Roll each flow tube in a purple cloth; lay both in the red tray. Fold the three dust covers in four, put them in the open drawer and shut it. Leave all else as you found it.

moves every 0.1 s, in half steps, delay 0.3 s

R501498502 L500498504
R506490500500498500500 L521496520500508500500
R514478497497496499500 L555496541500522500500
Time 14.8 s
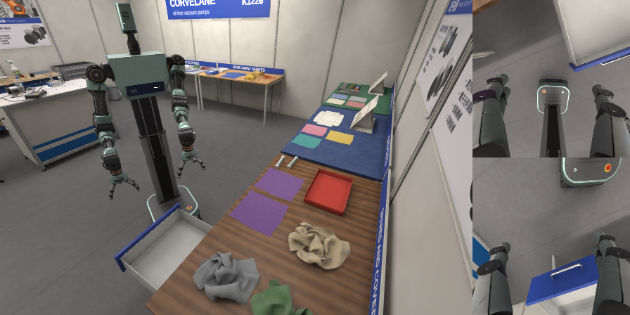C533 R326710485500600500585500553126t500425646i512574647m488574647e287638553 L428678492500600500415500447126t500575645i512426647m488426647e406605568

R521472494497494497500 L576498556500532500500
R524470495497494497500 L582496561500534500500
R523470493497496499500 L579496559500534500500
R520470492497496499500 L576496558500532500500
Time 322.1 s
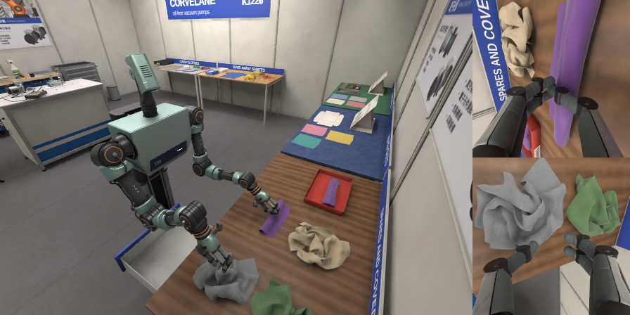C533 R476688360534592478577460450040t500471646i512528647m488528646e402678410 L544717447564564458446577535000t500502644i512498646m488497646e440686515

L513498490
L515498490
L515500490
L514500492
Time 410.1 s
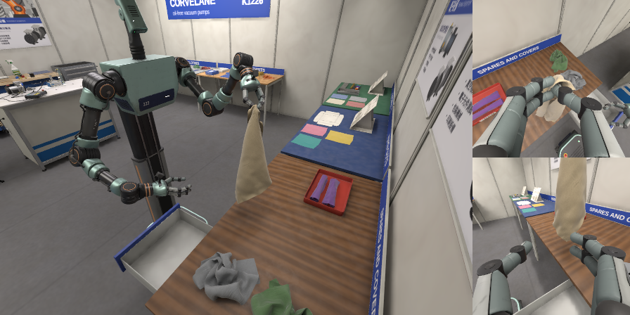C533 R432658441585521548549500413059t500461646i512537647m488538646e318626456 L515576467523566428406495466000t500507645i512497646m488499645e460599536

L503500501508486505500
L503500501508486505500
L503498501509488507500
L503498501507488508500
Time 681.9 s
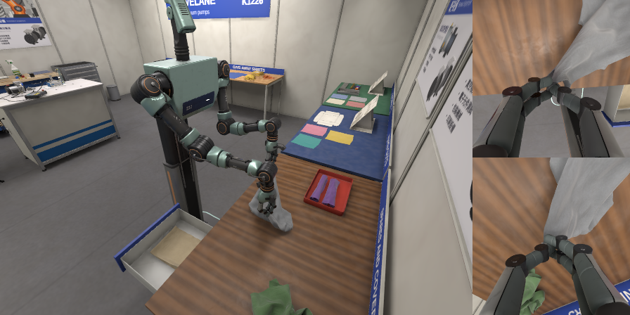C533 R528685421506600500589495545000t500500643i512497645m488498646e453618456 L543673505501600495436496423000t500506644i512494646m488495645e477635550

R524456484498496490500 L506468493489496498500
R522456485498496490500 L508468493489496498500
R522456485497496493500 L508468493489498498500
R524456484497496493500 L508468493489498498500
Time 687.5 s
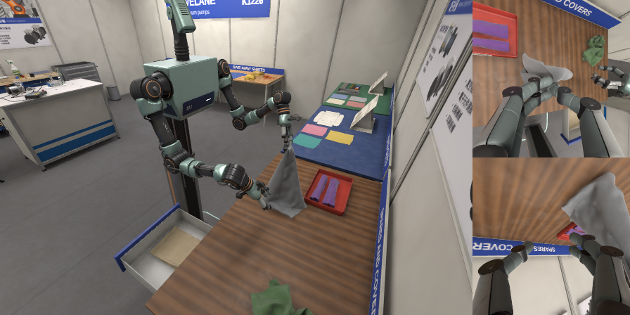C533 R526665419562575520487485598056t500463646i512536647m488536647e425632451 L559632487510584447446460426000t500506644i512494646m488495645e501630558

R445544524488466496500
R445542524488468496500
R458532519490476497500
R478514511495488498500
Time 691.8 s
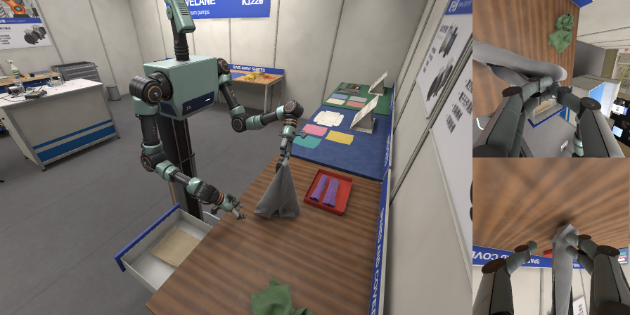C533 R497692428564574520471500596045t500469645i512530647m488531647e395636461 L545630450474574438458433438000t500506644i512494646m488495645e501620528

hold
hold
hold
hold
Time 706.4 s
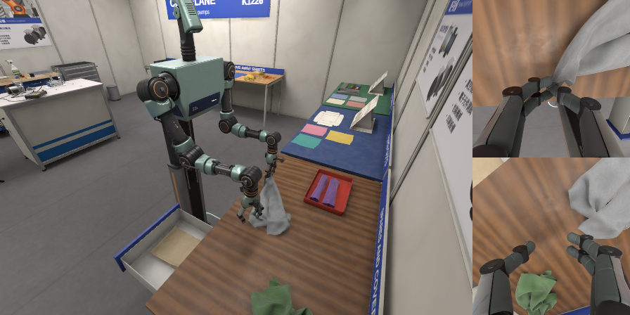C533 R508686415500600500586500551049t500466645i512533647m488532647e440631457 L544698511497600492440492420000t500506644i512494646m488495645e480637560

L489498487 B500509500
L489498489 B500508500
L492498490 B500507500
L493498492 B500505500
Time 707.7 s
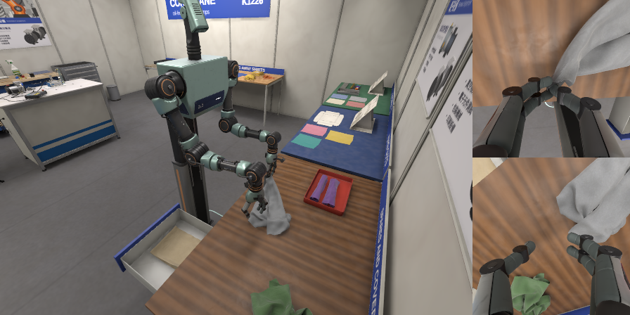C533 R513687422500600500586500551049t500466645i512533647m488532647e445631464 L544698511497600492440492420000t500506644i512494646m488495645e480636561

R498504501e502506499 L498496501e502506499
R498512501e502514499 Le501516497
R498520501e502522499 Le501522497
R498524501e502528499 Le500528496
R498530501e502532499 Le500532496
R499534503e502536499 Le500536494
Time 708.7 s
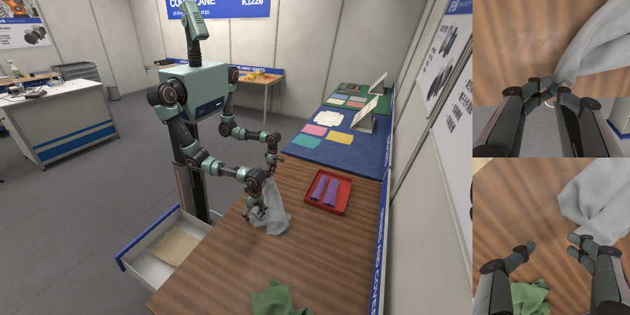C533 R513695422500600500586500551049t500466645i512533647m488532647e445639464 L544698511497600492440492420000t500506644i512494646m488495645e479644560

R498530501e502532499 Le505532492
R498526501e502528499 L498500501e506528493
R498520501e502522499 Le504522494
R498512501e502514499
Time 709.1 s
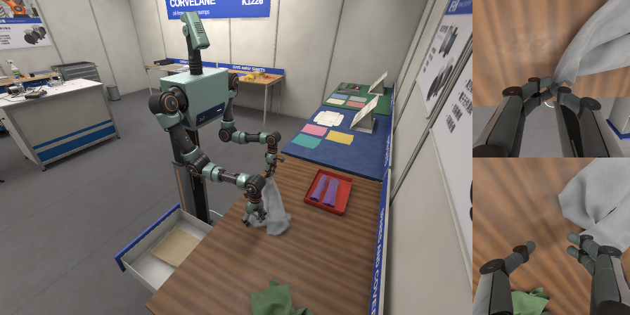C533 R513704422500600500586500551049t500466645i512533647m488532647e445648464 L544698511497600492440492420000t500506644i512494646m488495645e479653558

R498506501e502506499
hold
hold
R503498503
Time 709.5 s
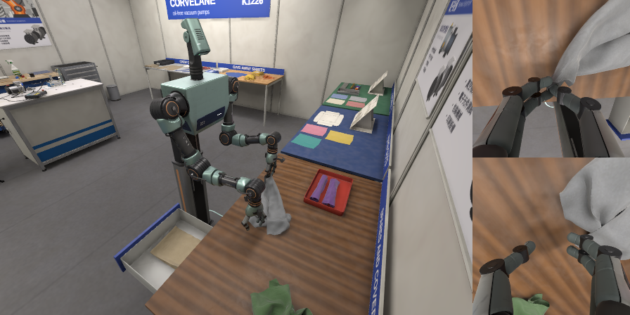C533 R513709422500600500586500551049t500466645i512533647m488532647e445653464 L544698511497600492440492420000t500506644i512494646m488495645e480658557

R526502507502500495500
R550506513505498492500
R562506515505498492500
R563506514505500492500
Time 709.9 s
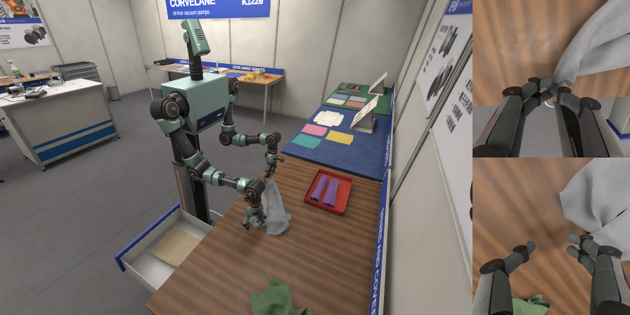C533 R513709422500600500586500551049t500466645i512533647m488532647e446653464 L544698511497600492440492420000t500506644i512494646m488495645e480658557

R563506514506500489500
R561506513506498489500
R559506514506498489500
R557508514505498490500
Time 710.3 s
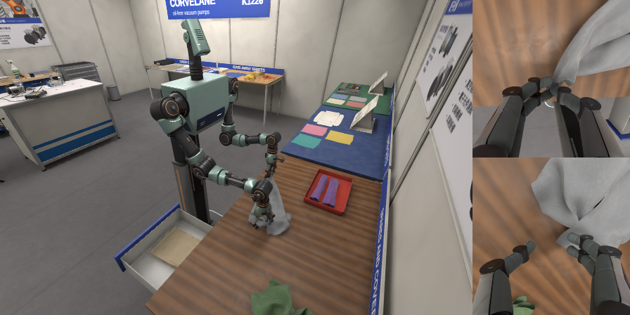C533 R526711425506600504585493552049t500466645i512533647m488532647e453649462 L544698511497600492440492420000t500506644i512494646m488495645e480658557

R534512510
R510516505501500497500
R498520501
R496520500
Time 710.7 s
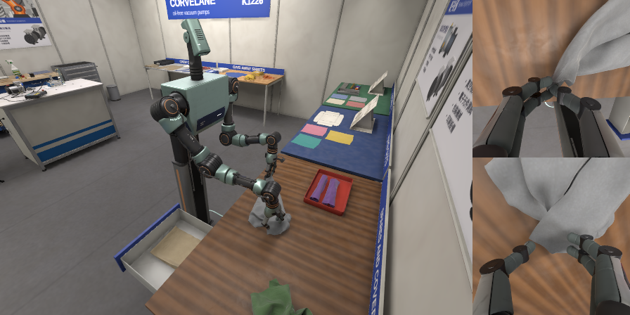C533 R540713428513599509584484552049t500466645i512533647m488532647e461644459 L544698511497600492440492420000t500506644i512494646m488495645e480658557

R497518499
R498518501
R498514501
R498508501
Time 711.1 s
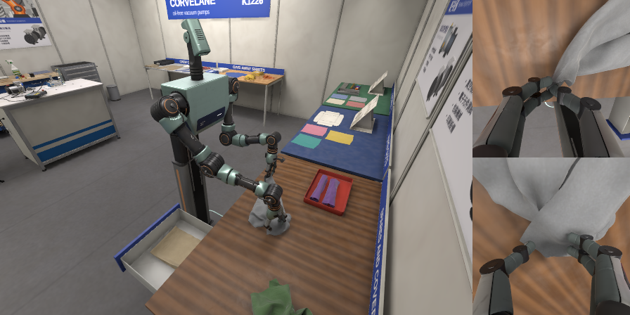C533 R541717428514599509584483552050t500466645i512533647m488532647e463643457 L544698511497600492440492420000t500506644i512494646m488495645e480658557

R498504501
R498504501
hold
hold
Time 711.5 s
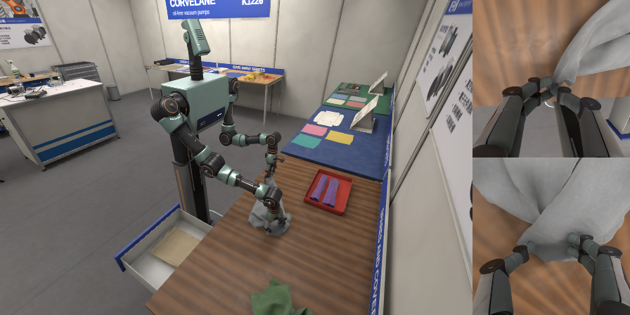C533 R541721428514599509584483552050t500466645i512533647m488532647e464642456 L544698511497600492440492420000t500506644i512494646m488495645e480658557

R496498500502500495500 L499502498497500503500
R495498498505500492500 L498506494493500505500
R495496498505500492500 L497506493493500505500
R495496498505500490500 L496508491494500507500
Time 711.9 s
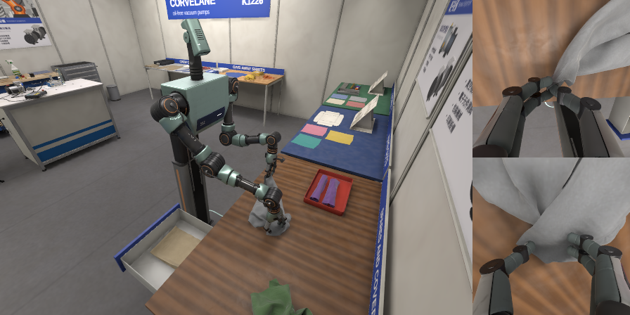C533 R541721428514599509584483552049t500466645i512533647m488532647e464641456 L544698511497600492440492420000t500506644i512494646m488495645e480658557

R495498498506500489500 L498508490492500507500
R494498496507500491500t500499501 L499506492492500507500
R493498492 L498504490493500505500
R490500487t500498501 L498504488494500502500
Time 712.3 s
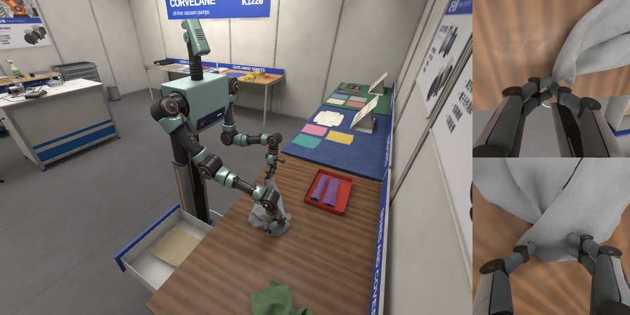C533 R541721427521597513582476551049t500466645i512533647m488532647e460644456 L544700510492599488441485421000t500506644i512494646m488495645e482658559

R490500485 L498504488496500501500
R488500485t500497501 L498504488496500501500
R488500485t500496500 L498504488494500502500
R488500485 L496502489495500504500
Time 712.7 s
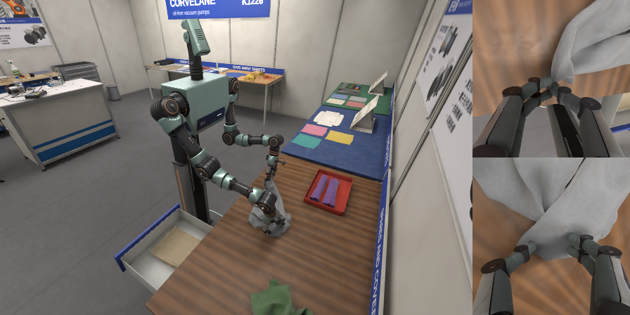C533 R540720426525596516581471551048t500468646i512533647m488532647e458645454 L544702507488598483441479422000t500506644i512494646m488495645e485658560

R488500485t500496500 L498502488495500504500
R488500485 L498504488
R488500485t500496501 L498504490496500501500
R488500485 L498502488494500502500
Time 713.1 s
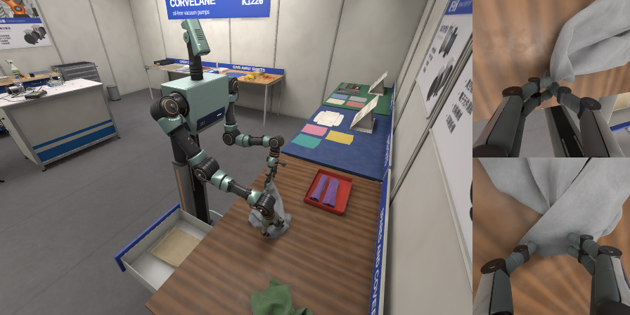C533 R538720422525596515581471551049t500467645i512533647m488532647e457646453 L543703504486597479442475423000t500506644i512494646m488495645e485658560

R488500485 L498504488494500502500
R488502485 L498504488497500503500
R490502485t500497500 L498502488497500503500
R489502483 L498502488494500502500
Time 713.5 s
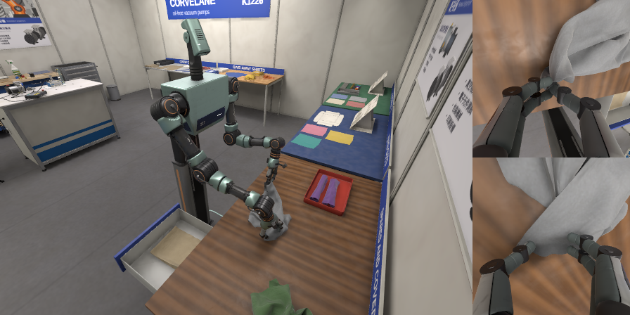C533 R536720419525596516581471551050t500466646i512533647m488532647e455646451 L543704502484596476442472423000t500506644i512494646m488495645e486658559

R488502485 L496504489494500502500
R488500485 L496506491496500501500
R488500485 L498504488496500501500
R489500487 L498502488495500504500
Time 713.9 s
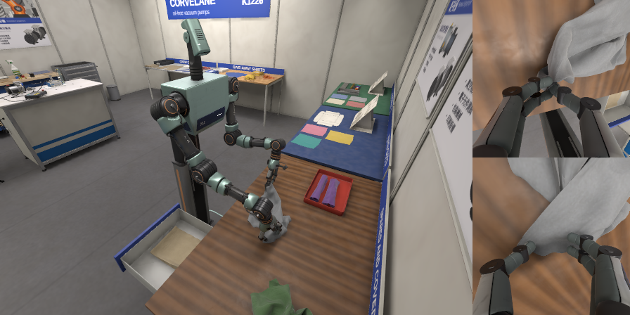C533 R534720416525596516581471551049t500466645i512533647m488532647e454646448 L543705499482595473443468424000t500506644i512494646m488495645e487658558

R493500492
Rt500497501
hold
hold
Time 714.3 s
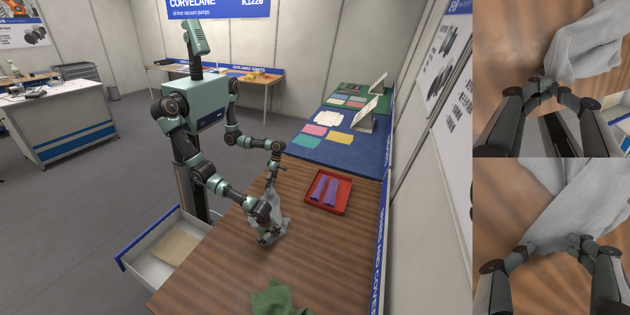C533 R532720413525596516581471551050t500466645i512533647m488532647e453646447 L542706496480593470444464425000t500506644i512494646m488495645e488658558

hold
hold
L499500503
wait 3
R496502501498492501500
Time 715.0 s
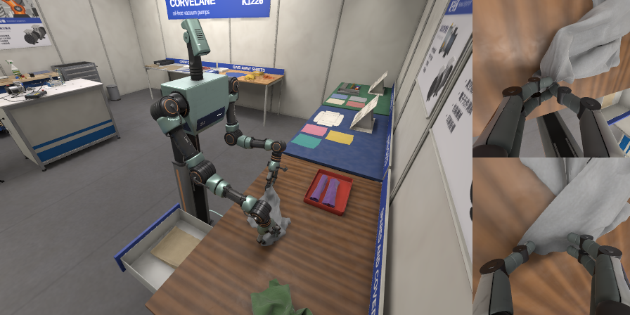C533 R532720412525596516581471551050t500466646i512533647m488532647e453646446 L542706496480593470444464426000t500506644i512494646m488495645e488658558

R495502504495486504500
R496504506494484507500
R498504507494484507500
R497504508494484507500
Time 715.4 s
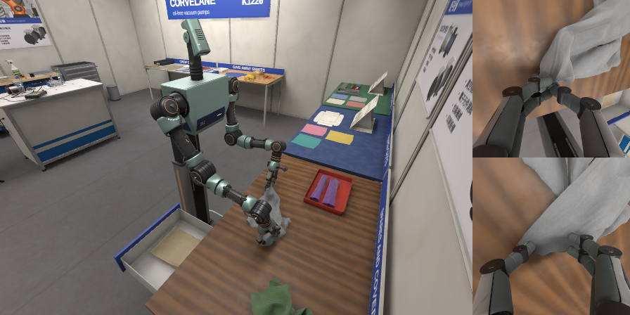C533 R532720412523596515579472554050t500466646i512533647m488532647e453645446 L542706496480593470444464426000t500506644i512494646m488495645e488658558

R496504506496482506500
R496504506496482506500
R496504506494484507500t500498500
R497504508494484507500
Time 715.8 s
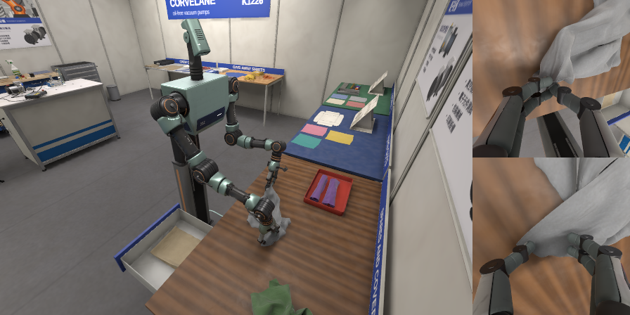C533 R531721413517598513573479564050t500466646i512533647m488532647e456644447 L542706496480593470444464426000t500506644i512494646m488495645e488658558

R498502507494484507500
R498504507492484507500
R497504508488484509500
R497504508487486510500
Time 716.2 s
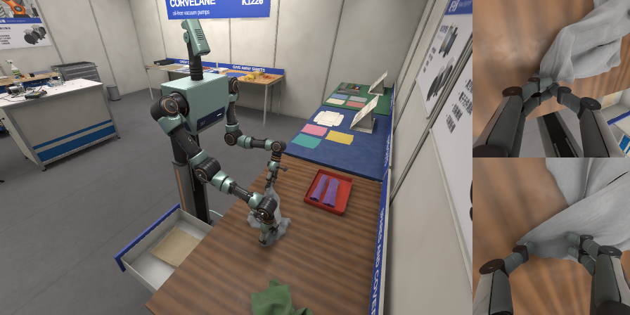C533 R531722414510599511566485574050t500466645i512533647m488532647e459643448 L542706496480593470444464426000t500506644i512494646m488495645e488658558

R497504508487488510500
R498502505492492507500
Rt500500501
Rt500501500
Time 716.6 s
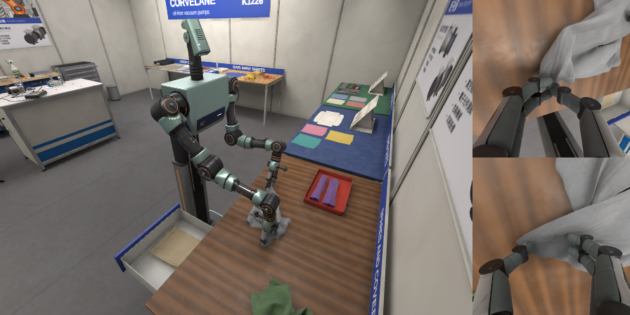C533 R531723415503600503558496582051t500465645i512533647m488532647e462642450 L542706496480593470444464426000t500506644i512494646m488495645e488658558

hold
Rt500502500
Rt500505500i500495500m500495500
Rt500505500
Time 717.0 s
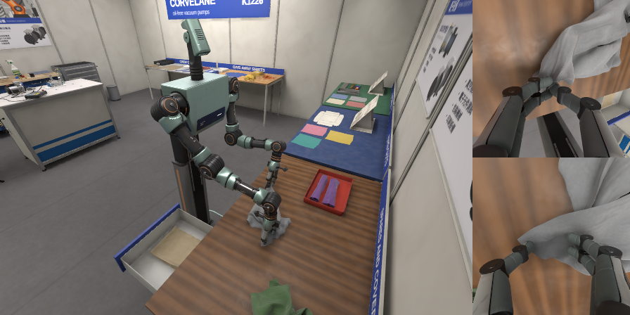C533 R531723416500600501556499583051t500465646i512533647m488532647e463641451 L542706496480593470444464426000t500506644i512494646m488495645e488658558

Rt500506500i500495500m500495500
R499502503t500506500i500495500m500495500
Rt500506500i500495500m500495500
Rt500506500i500495500m500495500
R499502503t500506500i500495500m500495500
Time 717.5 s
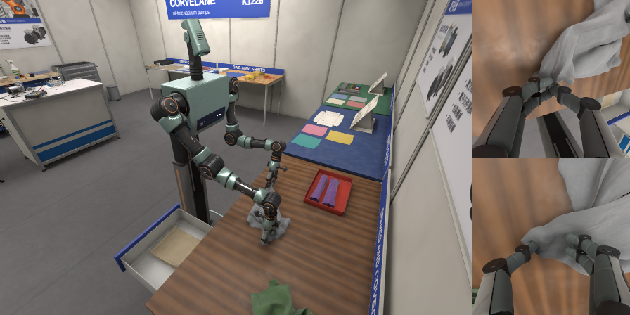C533 R531723416500600501556499583042t500470646i512530647m488528647e463641451 L542706496480593470444464426000t500506644i512494646m488495645e488658558

Rt500506500i500495500m500495500
R497502503t500506500i500495500m500495500
R497502503t500506500i500495500m500495500
Rt500506500i500495500m500495500
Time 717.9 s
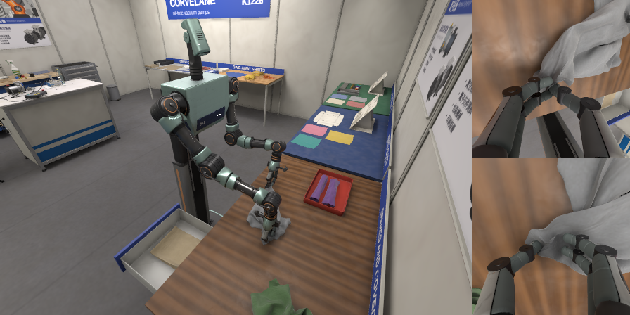C533 R531723416500600501556499583031t500476646i512526647m488523647e464640451 L542706496480593470444464426000t500506644i512494646m488495645e488658558

R499502503t500506500i500495500m500495500
Rt500505500i500495500m500495500
R499502503t500505500i500495500m500495500
Rt500505500i500495500m500494500
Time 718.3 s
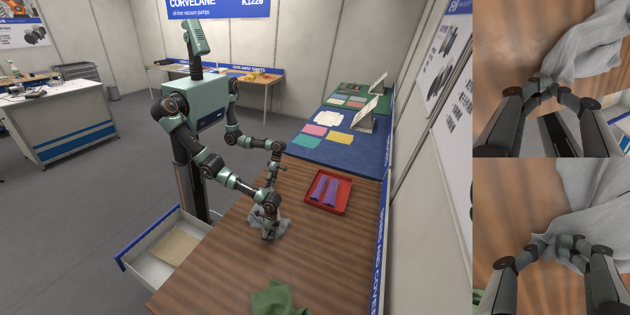C533 R531723416500600500556500583019t500483646i512521647m488517647e463641452 L542706496480593470444464426000t500506644i512494646m488495645e488658558

R497504503t500505500i500495500m500494500
Rt500505500i500495500m500494500
R497504503t500505500i500495500m500494500
R497504503502500499500t500505500i500495500m500494500
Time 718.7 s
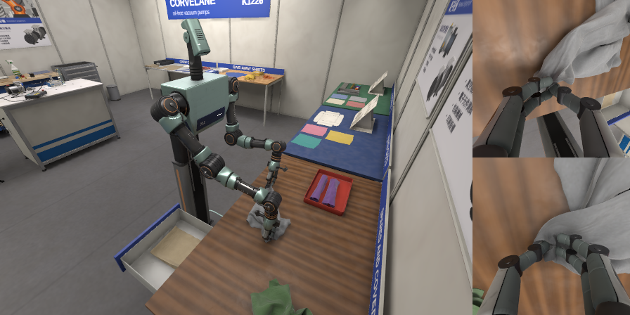C533 R531723417500600501556499583008t500489646i512517647m488512647e464640452 L542706496480593470444464426000t500506644i512494646m488495645e488658558

Ri500495500m500493499
Rt500501499i500494500m500495499
R496506501500500500500i500493499m500497498
Ri500492499
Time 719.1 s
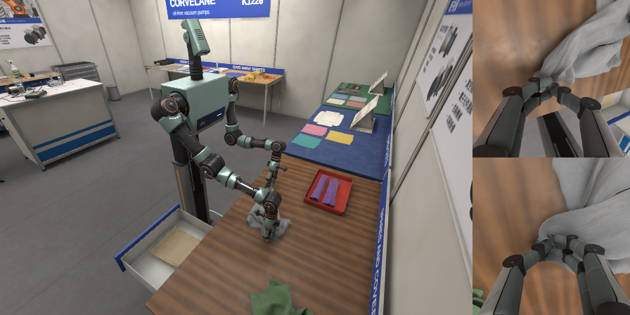C533 R532723417501600501556499583000t500493646i512512647m488507648e464640452 L542706496480593470444464426000t500506644i512494646m488495645e488658558

Rt500507497i500495498m500493497
Rt500517492i500488494m500486494
Rt500526485i500481490m500479489
Rt500528483i500479489m500477488
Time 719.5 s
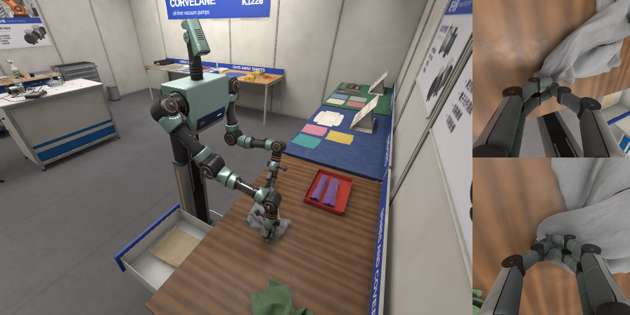C533 R532723417501600501556499583000t500491646i512509648m488506648e464641452 L542706496480593470444464426000t500506644i512494646m488495645e488658558

Ri500481490
Rt500526484
hold
R496494500e503488497 L500490500e501490497
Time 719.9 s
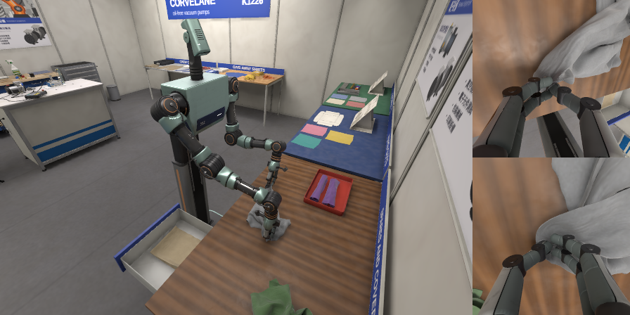C533 R532723417501600501556499583000t500494645i512507646m488506647e464641452 L542706496480593470444464426000t500506644i512494646m488495645e488658558

R496480500e503474497 L500476500e501476497
R498462501e501462497 L498460501e501464497
R498446501e500460500 L496448501e501458497
R497446503e500458500 L496448501e503458497
R497454503e503456497 L498456501e503458497
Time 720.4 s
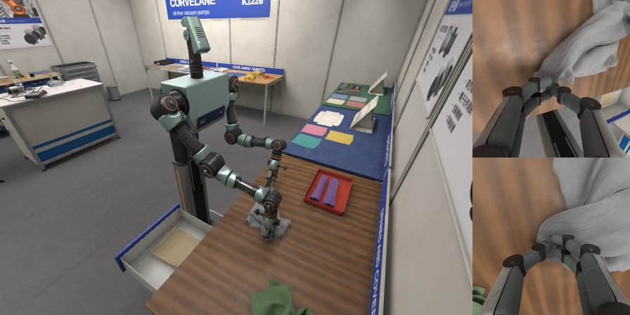C533 R531720417501600501556499583000t500494645i512507646m488505647e463638452 L543703496480593470444464425000t500506644i512494646m488495645e488656558

R498458501e503456497 L500458500e504458499
R499458498e505456496 L500458500e504458499
R498458501e503456497 L498460501e502458499
R496464501e505454496 L498466501e502458499
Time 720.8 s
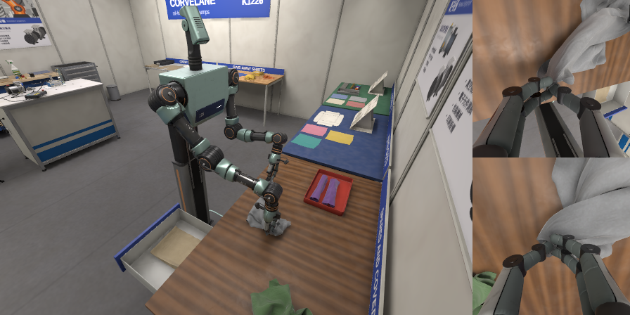C533 R531709417501600501556499583000t500494645i512507646m488505647e463630452 L542692496480593470444464425000t500506644i512494646m488495645e488647558

R496474501e508456493 L496476501e502464499
R498490501
L499498503
hold
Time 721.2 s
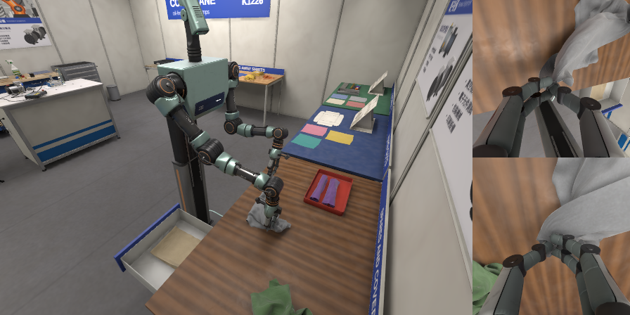C533 R531701417501600501556499583000t500494645i512507646m488505647e463621452 L543684496480593470444464426000t500506644i512494646m488495645e488638558

hold
hold
hold
hold
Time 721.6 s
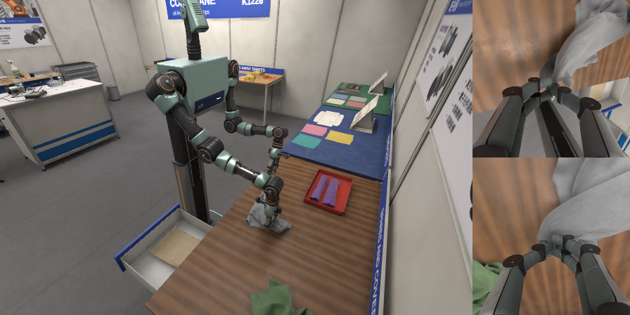C533 R532701417501600501556499583000t500494645i512507646m488505647e464618452 L543684496480593470444464426000t500506644i512494646m488495645e488635558

hold
hold
B500496500
B501485500
B501471500
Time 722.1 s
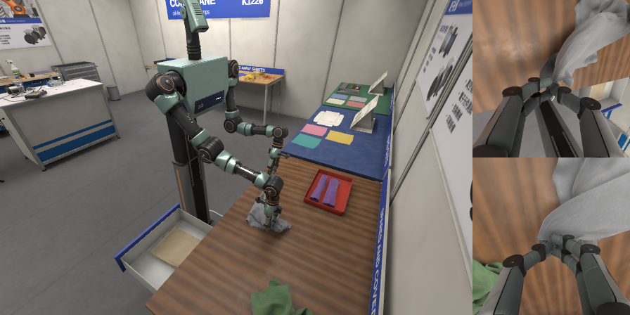C533 R531701417501600501556499583000t500494645i512507646m488505647e464618452 L542684496480593470444464426000t500506644i512494646m488495645e488635558

B502462499
B501463499
B501475499
hold
